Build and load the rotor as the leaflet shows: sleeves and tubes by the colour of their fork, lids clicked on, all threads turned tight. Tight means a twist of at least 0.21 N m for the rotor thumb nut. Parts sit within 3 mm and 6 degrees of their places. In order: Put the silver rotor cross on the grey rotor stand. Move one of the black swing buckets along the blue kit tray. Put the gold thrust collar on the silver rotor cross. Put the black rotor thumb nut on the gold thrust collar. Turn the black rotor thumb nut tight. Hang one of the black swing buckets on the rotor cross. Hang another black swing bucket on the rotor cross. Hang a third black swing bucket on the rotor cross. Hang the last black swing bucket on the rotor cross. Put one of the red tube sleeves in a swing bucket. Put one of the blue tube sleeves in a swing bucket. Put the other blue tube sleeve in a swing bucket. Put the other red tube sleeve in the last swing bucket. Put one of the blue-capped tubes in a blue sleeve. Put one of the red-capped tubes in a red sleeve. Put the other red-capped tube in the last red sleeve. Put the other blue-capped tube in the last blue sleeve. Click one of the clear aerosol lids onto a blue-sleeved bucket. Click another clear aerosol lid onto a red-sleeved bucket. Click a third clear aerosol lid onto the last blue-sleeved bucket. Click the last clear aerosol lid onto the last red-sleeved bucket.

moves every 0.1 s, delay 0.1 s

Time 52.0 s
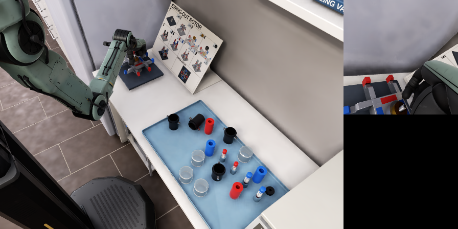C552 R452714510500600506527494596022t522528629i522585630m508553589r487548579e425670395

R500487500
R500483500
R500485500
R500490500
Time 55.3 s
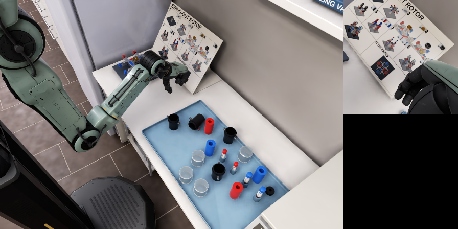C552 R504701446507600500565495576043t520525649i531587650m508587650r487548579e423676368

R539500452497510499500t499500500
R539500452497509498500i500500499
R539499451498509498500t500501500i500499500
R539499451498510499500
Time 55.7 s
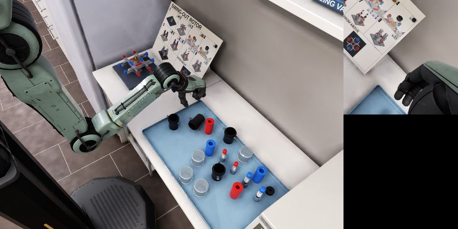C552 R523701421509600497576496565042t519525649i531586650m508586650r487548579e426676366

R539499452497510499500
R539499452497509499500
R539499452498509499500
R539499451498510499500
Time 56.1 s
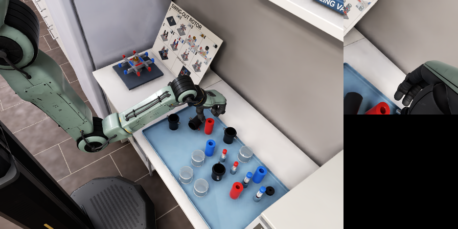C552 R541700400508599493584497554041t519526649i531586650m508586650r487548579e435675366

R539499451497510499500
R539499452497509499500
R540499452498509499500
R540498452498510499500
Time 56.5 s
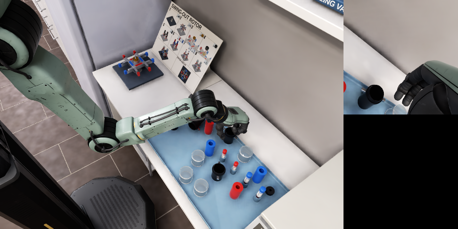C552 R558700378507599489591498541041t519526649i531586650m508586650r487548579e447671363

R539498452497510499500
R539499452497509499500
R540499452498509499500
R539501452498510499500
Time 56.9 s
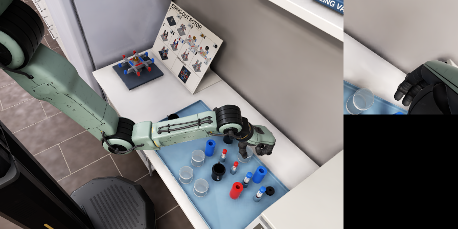C552 R575700357506599486596498527041t519526649i531586650m508586650r487548579e462665358

R538506453498509499500
R531521463498507499500
R521537475498505499500
R511540487
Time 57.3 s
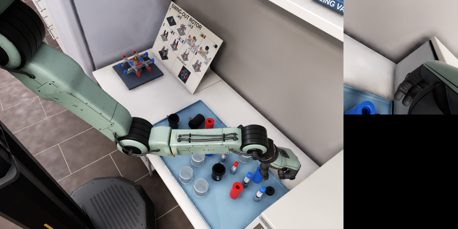C552 R589709340504598483599499517041t519526649i531586650m508587650r487548579e473658353

R504534495499501498500
R501520500
R500507501
hold
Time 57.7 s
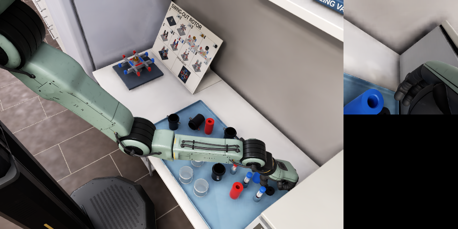C552 R590718339505598482599498516041t519526649i531586650m508587650r487548579e473658353

hold
R500514501
R500528501500500501500
R500530501
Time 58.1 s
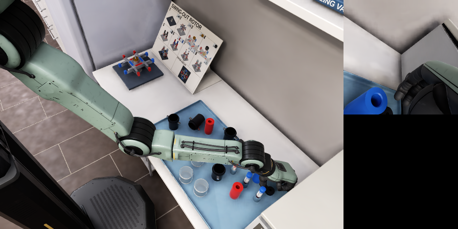C552 R590723339505598482599498516041t519526649i531586650m508587650r487548579e473658353

R501523501
R499513501
R499504500
Ri500501500
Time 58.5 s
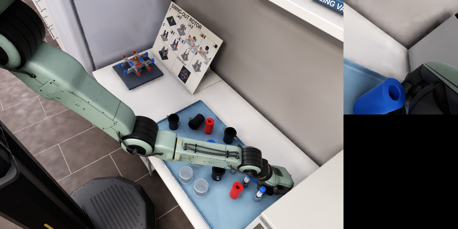C552 R590730339505598482599498516041t519526649i531585650m508587650r487548579e475657352

Ri500501500
R499500500
R499489500
R500477500i500501500
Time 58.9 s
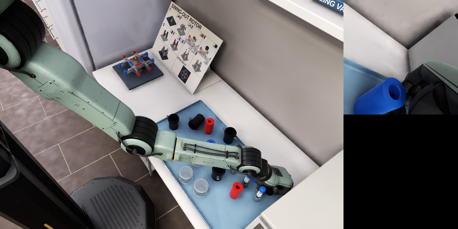C552 R590729339504598482599499516041t519526649i531586650m508587650r487548579e474657353

R500471500
R499474500
R500485500
Ri500499500
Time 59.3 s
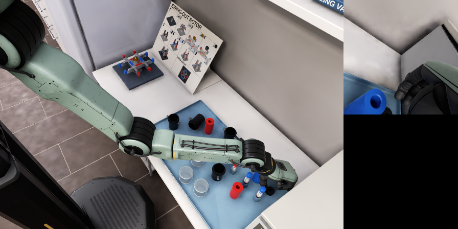C552 R590719339505598482599498516041t519526649i531587650m508587650r487548579e473658353

hold
hold
R500512499
R500525499500500499500
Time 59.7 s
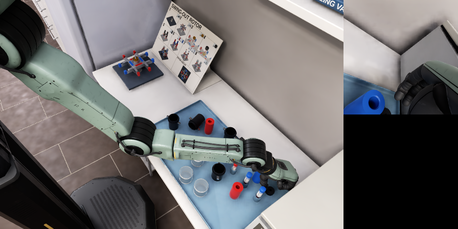C552 R590721339504598482599499516041t519526649i531586650m508587650r487548579e474658353

R500527500
R500522500
R499512500
hold
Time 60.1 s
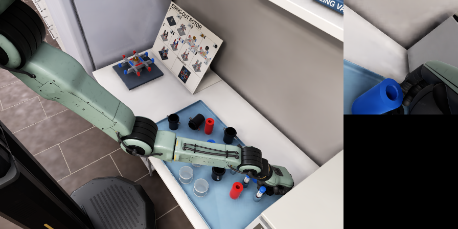C552 R590730339505598482599498516041t519526649i531586650m508587650r487548579e474657352

hold
R500500500
Rt500502500i500499500m500498500
Rt500505500i500495500m500495500
Rm500495500
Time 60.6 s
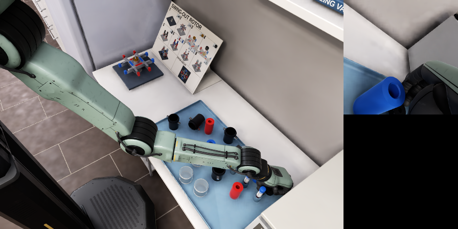C552 R590730339505598482599498516037t520528649i531584650m508584650r487548579e474657352

Rt500504500i500495500m500495500
Rt500504500i500495500m500495500
Rt500504500i500495500m500495500
Rt500504500i500495500m500495500
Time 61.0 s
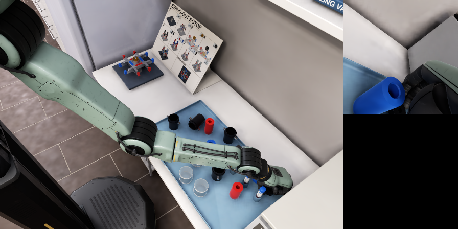C552 R590730339505598482599498516026t520533649i531578650m508578650r487548579e474657352

Rt500499500i500501500m500495500
Rt500504499i500498499m500499499
Rt501510498i499496499m500498498r500500497
R500498500r500500496
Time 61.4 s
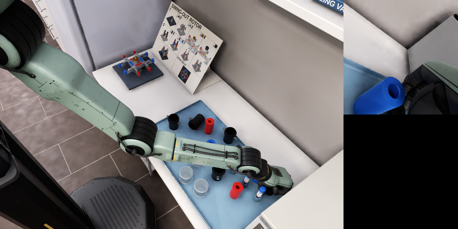C552 R590730339505598482599498516025t519532649i531577650m508576650r487548579e474657352

R500483500m500497499
R500466501i500495499m500496499r500500497
R498452503500499500500m500495499r500500497
R493448509500496500500t501510497i499494498r500500497
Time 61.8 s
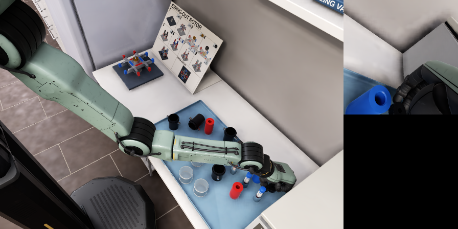C552 R589717339506598482599497517024t520534649i531577650m508577650r487549574e472659353

R481460524500488501500t501511497m499495498r500500497
R469477538500480501500t501512497i499494498m499494498r500501497
R463490545501476501500r500501497
R462496547501475501500m500495498r500501497
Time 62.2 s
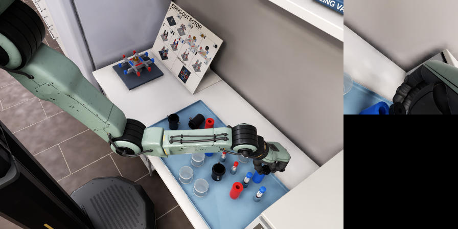C552 R578705354510598484591498542023t520534649i531577650m508576650r487549570e463665356

R462499548500475501500r499501498
R462500548500475501500
R462499548501474501500r500502499
R462499548501474501500
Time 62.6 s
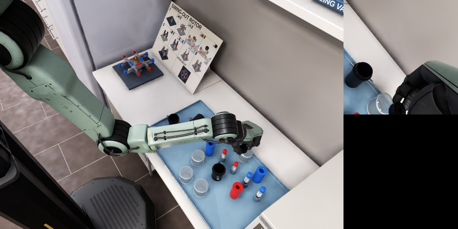C552 R561704375515598488569498573023t520534649i531577650m508576650r486551568e452670360

R462499548501475501500
R462499548501475501500
R462498548501474501500
R461499548501474501500
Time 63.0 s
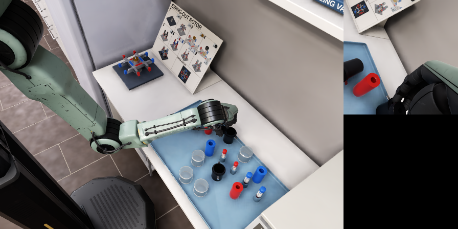C552 R546704393518598494541498591023t520534649i531577650m508576650r487552567e446672363

R462499547501475501500
R462499547501475501500
R462498548501475501500
R462498548500474501500
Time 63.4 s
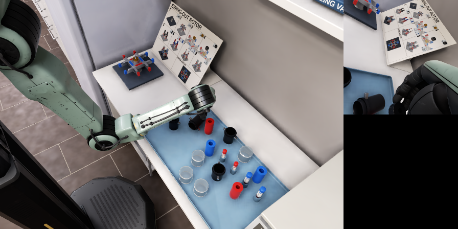C552 R527703417519598502499498600023t520534649i531577650m508576650r487552567e442673367

R463498548500474501500
R463498548501475501500
R463498548501475501500
R462499548501475501500
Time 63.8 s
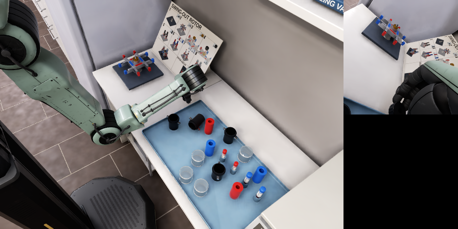C552 R512702435517598507465499594023t520534649i531576650m508576650r487552567e442672372

R462499548501475501500
R463498548501474501500
R463498548501474501500
R463498548501475501500
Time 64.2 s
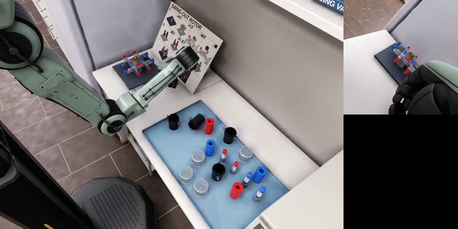C552 R493701459512598514429499570023t520534649i531576650m508576650r487552567e446669384

R463498548500475501500
R462498548500475501500
R462498549501475501500
R463498549501475501500
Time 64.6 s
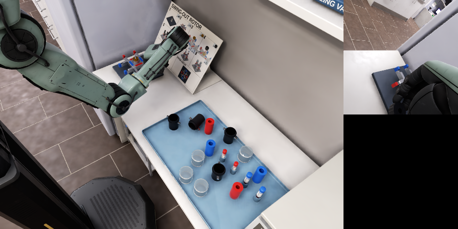C552 R476701480505598517408499538023t520534649i531576650m508576650r487552567e449663400

R463497548501475500500
R464497547501475500500
R468498541501478501500
R472498536501482501500
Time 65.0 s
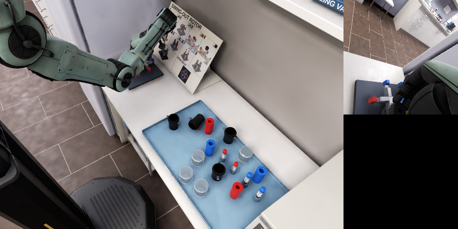C552 R460700501498598518400498502023t520534649i531576650m508576650r487552567e449651420

R478500529501486500500
R484504521500489500500
R491505512500493500500
R497502505
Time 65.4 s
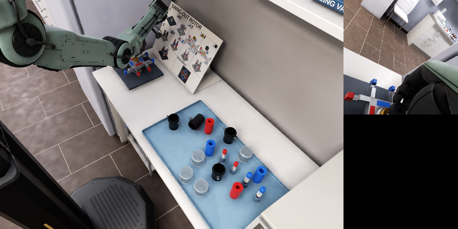C552 R452702510495598517401498484023t520534649i531576650m508576650r487552567e448640433

hold
hold
hold
hold
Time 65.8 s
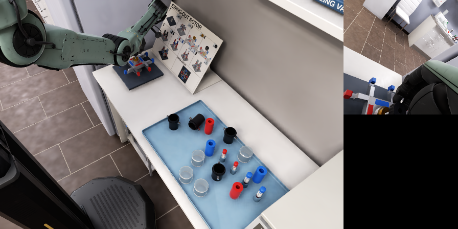C552 R452702510495598517401498484023t520534649i531576650m508576650r487552567e448640433

R500501500
R500501499498500500500
R500502499497500499500
R500504500
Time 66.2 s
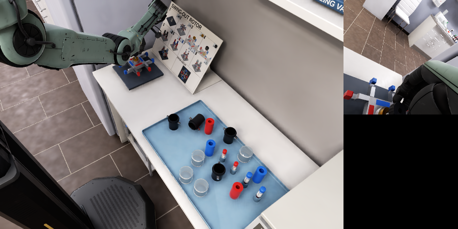C552 R452702510495599516401498484023t520534649i531576650m508576650r487552567e449639433

R500505500499500500500
R500505500
R501505500
R501506500
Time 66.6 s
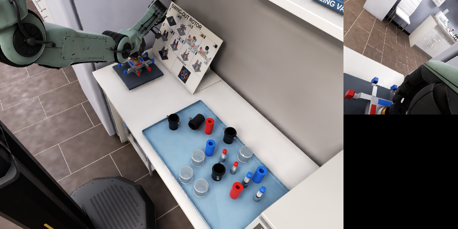C552 R452704510496599514401498484023t520534649i531577650m508576650r487552567e449638434

R501505500
hold
R500500500t500510497i499493498
R501500500
hold
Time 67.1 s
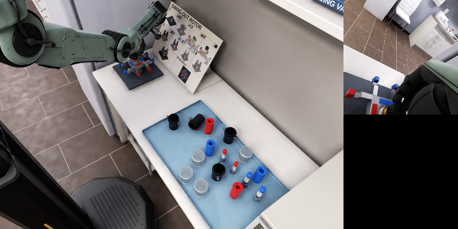C552 R452706510496599514401498484023t519535648i531577650m508577650r487552567e449637435

hold
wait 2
R501500500500502500500
R501500499500511500500t501513497i498492498m500493497
R501500499500521500500t501514497
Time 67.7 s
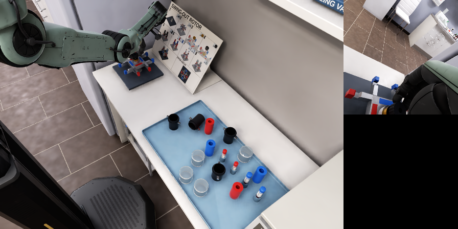C552 R452706510496599514401498488023t519535648i531577650m508577650r487552567e448640432

R500500499501526500500t502514497i498491498m500492497
R500500500501528500500
R500500500500532500500
R499501500500537500500
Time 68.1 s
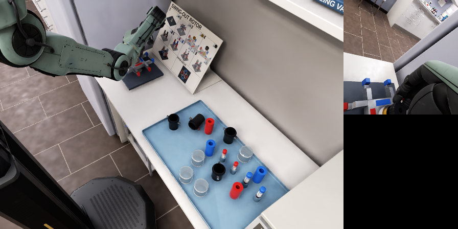C552 R452706510502599514404498528023t519535648i531577650m508577650r487552567e443654419

R499501500501538499500
R500500500501537499500
R500500501500537500500
R500501501500536500500
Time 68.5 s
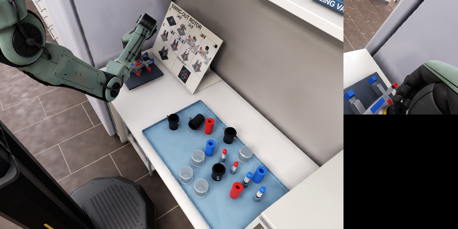C552 R452706510510599511434498575023t519535648i531577650m508577650r487552567e435664406

R500501501501534499500
R500500501501533499500
R500500501501532499500
R500501501500531499500
